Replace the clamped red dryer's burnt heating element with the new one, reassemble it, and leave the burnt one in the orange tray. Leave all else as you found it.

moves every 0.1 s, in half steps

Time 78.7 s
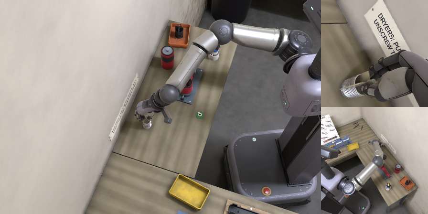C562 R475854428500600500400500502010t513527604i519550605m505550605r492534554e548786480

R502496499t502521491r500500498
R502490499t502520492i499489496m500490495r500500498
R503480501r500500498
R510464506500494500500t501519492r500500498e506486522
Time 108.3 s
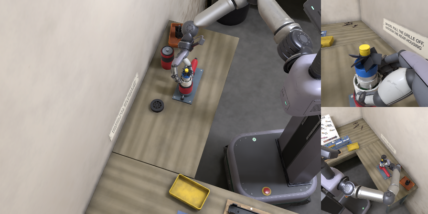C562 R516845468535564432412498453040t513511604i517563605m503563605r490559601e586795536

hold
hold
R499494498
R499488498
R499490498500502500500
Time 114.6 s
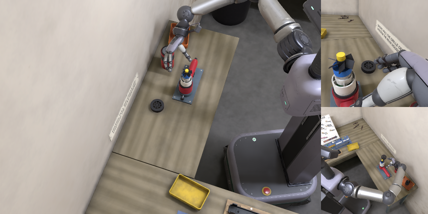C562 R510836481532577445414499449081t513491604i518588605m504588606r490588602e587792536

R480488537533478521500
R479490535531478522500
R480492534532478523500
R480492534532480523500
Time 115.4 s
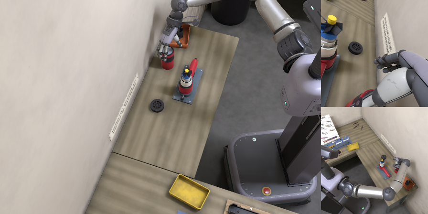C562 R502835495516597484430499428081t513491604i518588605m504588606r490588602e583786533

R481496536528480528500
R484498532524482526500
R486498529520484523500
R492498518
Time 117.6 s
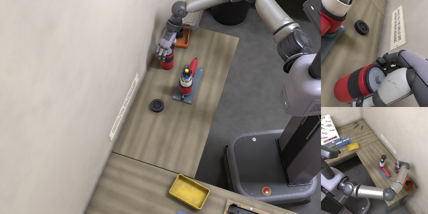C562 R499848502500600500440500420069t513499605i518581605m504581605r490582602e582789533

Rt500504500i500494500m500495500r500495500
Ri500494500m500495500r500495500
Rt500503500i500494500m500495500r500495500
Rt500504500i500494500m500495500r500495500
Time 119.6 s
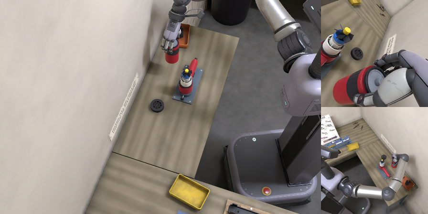C562 R505820492500600500456500410050t513507605i518568605m503571605r489566602e584783533

R537394435500476500500
R539396432500474500500t499523497r501497500
R542406425500474500500
R546420419500476500500
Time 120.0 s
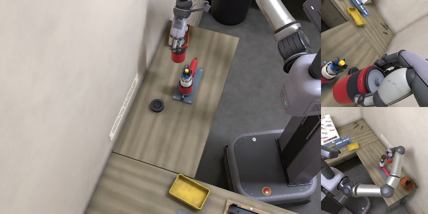C562 R511803480500600500470500405050t512507605i518568605m503571605r490567602e583776530

R545452417500480500500
R541484423500482500500
R531524445499482498500
R521556467500482500500
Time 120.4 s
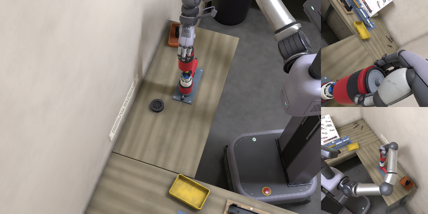C562 R518801468500600500481500402050t512507605i518568605m503571605r490567602e582772528

R508576486500484500500e492532509
R503578494500484500500
R501566497500488500500
R501548497500490500500
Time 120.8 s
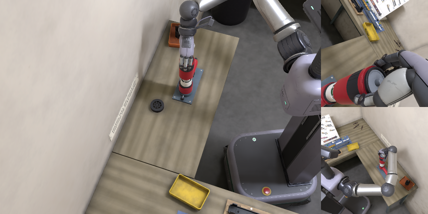C562 R518814467500600500490500401050t512507605i518568605m503571605r490567602e580777529

R502528499
hold
hold
hold
hold
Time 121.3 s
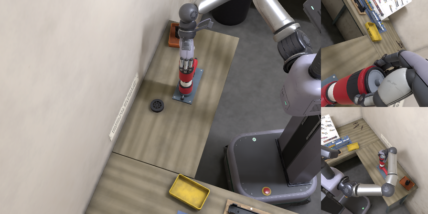C562 R518817467500600500491500400050t512507605i518568605m503571605r490567602e580779529

R503510498500490500500
R503522498500482500500
R503536498500482500500
R501542497500486500500
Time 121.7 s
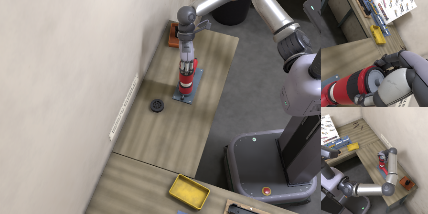C562 R519821467500600500500500400050t512507605i518568605m503571605r490567602e579779529

R501542497
R500534500500496500500t501523497
R500524500500490500500
R502516499500482500500
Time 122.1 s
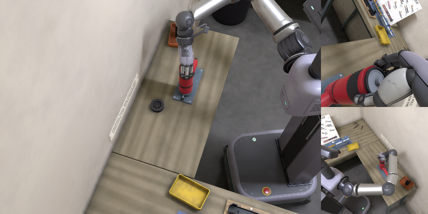C562 R518827468500600500505500400050t512507605i518568605m503571605r490567602e578781529

R501510497500474500500
R501504495500472500500
R502500496500470500500
R505498497500470500500
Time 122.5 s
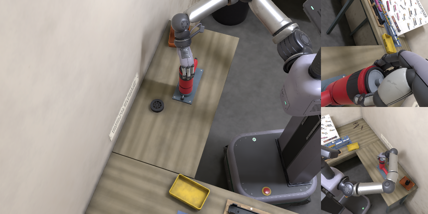C562 R518828467500600500522500402050t512507605i518568605m503571605r490566602e575781526

R505496501500472500500
R505498501501472502500
R502498503500472500500
R499498503500470500500
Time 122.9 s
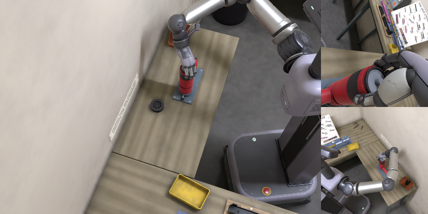C562 R519828468500600500538500408050t512507605i518568605m503571605r490566602e572781524

R498500501500470500500
R499502498500472500500
R501504497500482500500
hold
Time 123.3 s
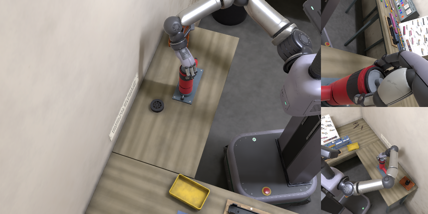C562 R519829468500600500551500414050t513507605i518568605m503571606r490566602e569781521

R502502499
hold
hold
R499500498500514500500t500520498i499489499m501493499
R498500497500532500500t500518498i499490499m501494499
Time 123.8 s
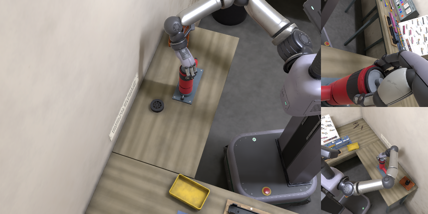C562 R518829468500600500548500412051t513507605i518569605m504571606r490566602e569781521

R498500497502568499500t500517498e541510539
R500500496502600499500t500516498i499490499
R500500496500624500500t500515499i499491499m500495499r500498499
R499500494499632503500
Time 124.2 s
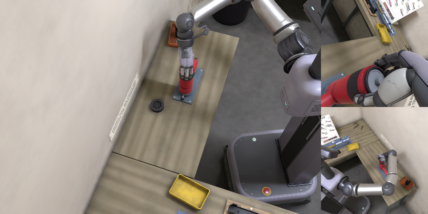C562 R518829467500600501492501400051t513507605i518569605m504572605r490567602e578782529

R497500495498628501500t500514499
R497500495498622501500t500513499r500498500
R497500495498618501500
R498500497498618501500
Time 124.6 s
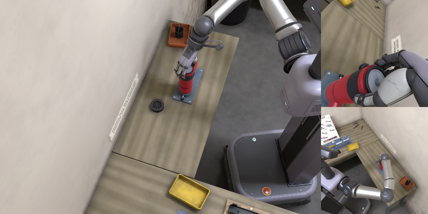C562 R518829466501600501428501431051t513507605i518570605m504572605r489567602e587780534

R496500498498620501500
R496500498500624500500e480440465
R496500498501628502500
R497498499501632502500
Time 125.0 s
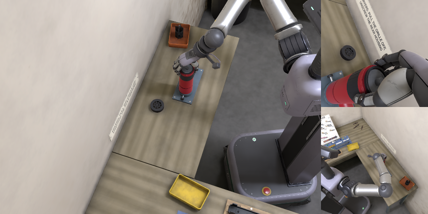C562 R517829466501600500400501497051t513507605i518570605m504572605r489567602e585771529

R497498499501634502500
R497498502501634502500
R499498503503634501500
R499498503503634501500
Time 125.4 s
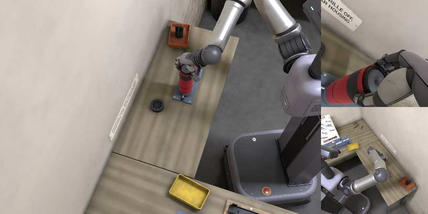C562 R516829467500600499428501570051t513507605i518570605m504572605r489567602e575758511

R501498502503634501500e442484399
R502498503501634502500
R504498502500634500500
R504500502502632499500t498513499i499491499e466502416
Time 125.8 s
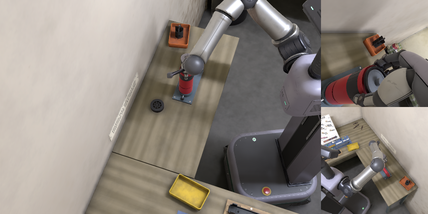C562 R516829468500600500501500600051t513507605i518569605m504571605r489567602e565756495

R504498500502616499500e480492417
R503498498501574502500
hold
R504498495498510501500
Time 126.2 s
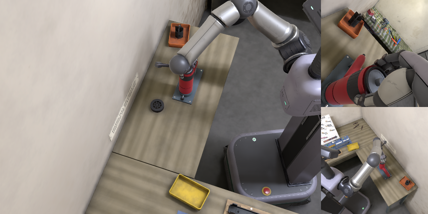C562 R516829468500600500542500591051t512507605i518569605m504572605r489567602e563756485

hold
hold
hold
R504498495500494500500t500508500i499495500m500497500r500499500e505494493
R504498495500492500500t500501500i500499500m500499500r500499500e507490489
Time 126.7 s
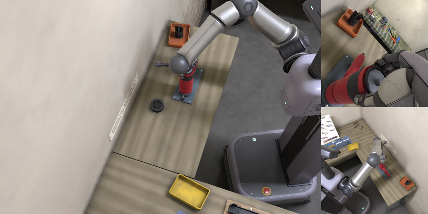C562 R516829468500600500543500590051t512507605i518570605m504572605r489567602e563756484

R503498494500490500500t500499500i500501500m500501500r500501500e509488488
R501498495500482500500t499498500i500502500m500502500r500503500e511486491
R501498495500446500500t499496500i500503500m500503500r500504500
R501498495500406500500t499494500i500506500m500506500r500508500
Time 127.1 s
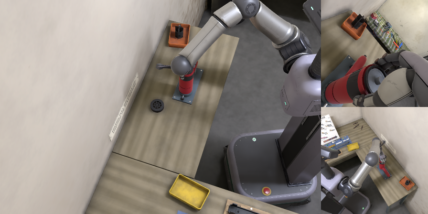C562 R516829468500600500532500595057t512504605i518573605m503575605r489570602e565753482

R501498495500378500500t500496500i500506500r500509500e546466548
R503498494500366500500m500502500e547478574
R503498494500364500500i500501500e547490595
R505498493500364500500
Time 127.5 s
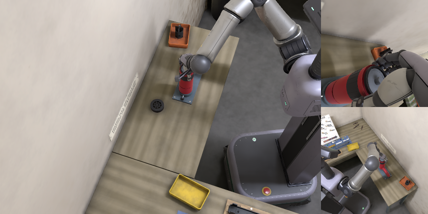C562 R516829467500600500458500591066t512500605i518579605m503579606r489579602e572749493

R505498493500366500500e556514613
R508498493500366500500
R507498496500366500500
R508498498500366500500
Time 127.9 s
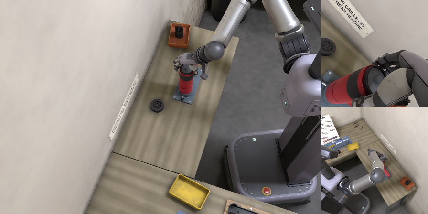C562 R517829466501600500405501532066t512500605i518579605m503579606r489579602e582753512

R506498499500372500500e548578604
R505498497499378503500
R503498498499384503500e515610579
R503500501501386502500e498614561
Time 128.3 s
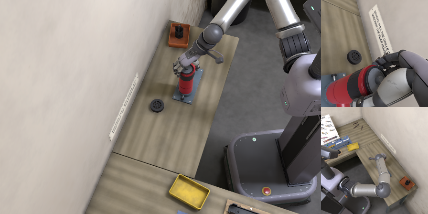C562 R518829466501600500409500459066t512500605i518579605m503579606r489579602e589767529

R502500503501386502500
R503500505501384502500
R502498503501382502500
R503498501500376500500
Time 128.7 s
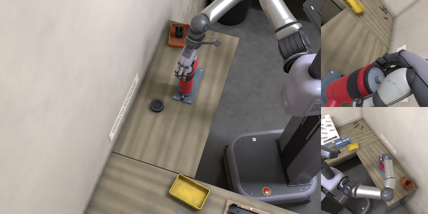C562 R518829467500600501455501411066t512500605i518579605m503579606r489579602e585779533

R501498502498370501500
R500498500497364499500
R500498500498368501500
R501498497498404501500
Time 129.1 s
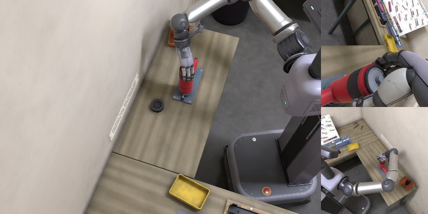C562 R518829468500600501531500405066t512500605i518579605m503579606r489579602e572778524

R501498497498448501500
hold
hold
hold
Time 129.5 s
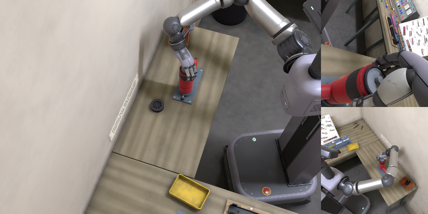C562 R518829468500600499552500414066t512500605i518579605m503579606r489579602e568778520

R503500498502502499500t500503500i500496500m500497500r500497500
R503500498502504499500t500504500i500495500m500495500r500495500
R502498499500506500500t500504500i500495500
R502498499500506500500t500504500i500495500m500495500r500495500
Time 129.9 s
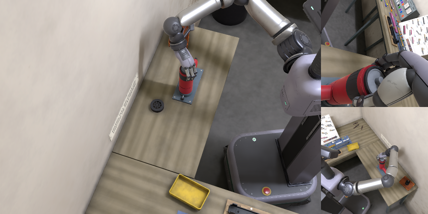C562 R518829468500600500550500413058t512503605i518574605m503574606r489575602e569778520

R502498499500506500500t500504500i500495500m500495500r500495500e504508507
R502500499500506500500t500504500i500495500m500495500r500495500
R502500499501508502500t501500500i499500500m500500499r500494500
R502498499501516502500t501505500i499498500m500499499
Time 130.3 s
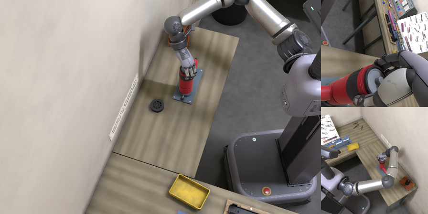C562 R518829468500600500547500412054t512505605i518571605m504572606r489568602e569779521

R501498497500552500500t501510500i499495500m500497500
R501500495500592500500t501514500i500492500m500495500
R501500495500622500500
R501500495500630500500t500512499i500491499m500494499r500498500
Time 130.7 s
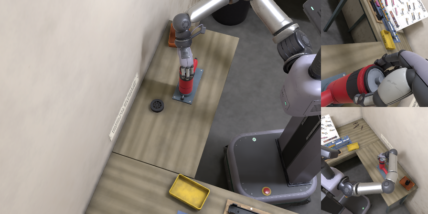C562 R518829468500600501504501400051t513507605i518570606m503572605r489567602e577779528

R500500493498628501500e569498541
R500500493498622501500
R499500494498616501500
R499498494498612501500
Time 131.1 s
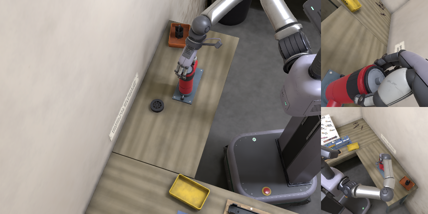C562 R518829467500600500436501424051t512507605i518570605m503572605r489567602e588776533

R498498497500610500500e511414464
R498498497501610502500
R499500498501612502500
R497500499501620502500
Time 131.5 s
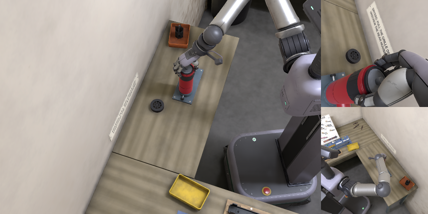C562 R517829466501600500402501479051t511507604i518570605m503572605r489567602e588761525

R497498499501628502500e453428398
R497498499503632501500
R498498501503634501500
R498498501503636501500e441472384
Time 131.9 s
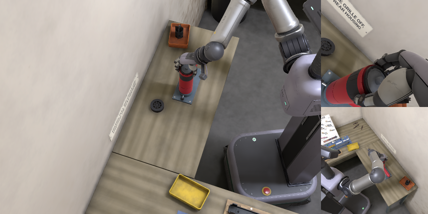C562 R516829467500600499415501553051t512507605i518570605m503572605r489567602e580750506

R499500503503636501500
R499500503500636500500
R501498502500634500500e445518421
R501498502500634500500
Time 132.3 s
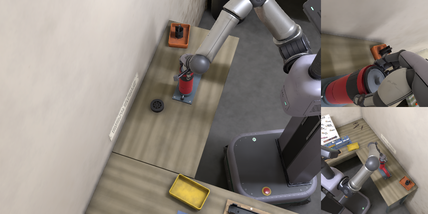C562 R516829467500600499480501598051t512506604i518569605m504571605r489567602e570750489

R504500502502630499500
R503498501502596499500
R503498498502554499500
R502498496501518502500
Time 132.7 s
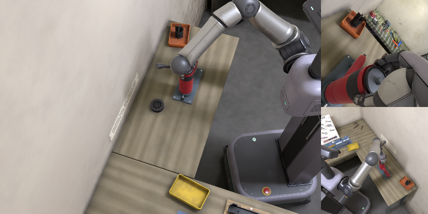C562 R516830468501600500541500591051t512507604i518569605m503572605r489567602e564754482

Rt502513500i499493500m500495500r501497499
hold
Rt501511500i499494500m500496500r501498500
R501498497500498500500t500504500i500497500m500498500r500499500
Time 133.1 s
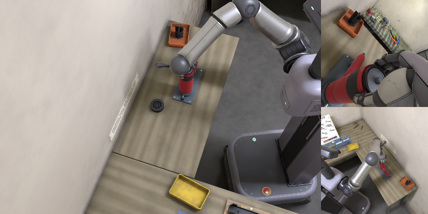C562 R516830468500600500542500591051t513507605i518570605m503572606r489567602e564754482

R501498497500496500500t499499500i501500500m500500499r499500500
R501498497500494500500t499498500i500501500m500502500r500502500
R501498497500488500500t499497500i500503500m500503500r500503500
R501498497500456500500t499496500i500503500m500504500r500505500
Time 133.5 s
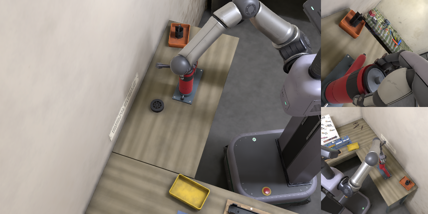C562 R516829468500600500539500592056t513505605i518573605m503574605r489569602e564754482

R500500496500414500500t500495500i500506500m500505500r500510500e528476525
R501498495500382500500m500503500
R503498494500368500500i499503500e548472560
R505496493500366500500
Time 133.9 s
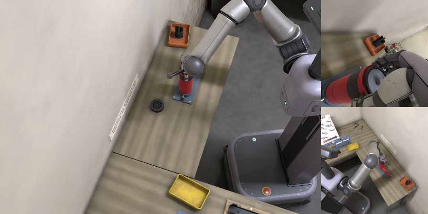C562 R516830467500600500481500598066t513500605i518578605m503578605r489578602e570749488

R505498493500366500500e554492591
R506498494500366500500t500501500e556506606
R506498494500364500500e556526618
R507498496501364502500e558542621
